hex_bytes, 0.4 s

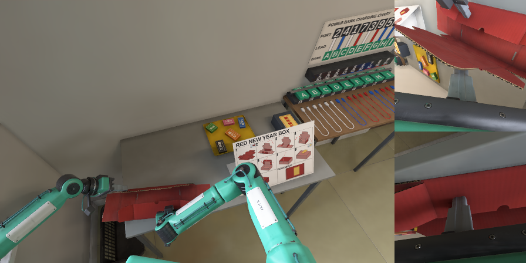R -182 1036 362, -8 74 67, -99 0 -13, 0. L -349 829 375, 63 73 26, -76 65 3, 0. Base. Camera 1872, -4 78 62, 100 5 0

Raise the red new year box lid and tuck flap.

800800800800800800FFFA9B85786E800800800FFF800800800
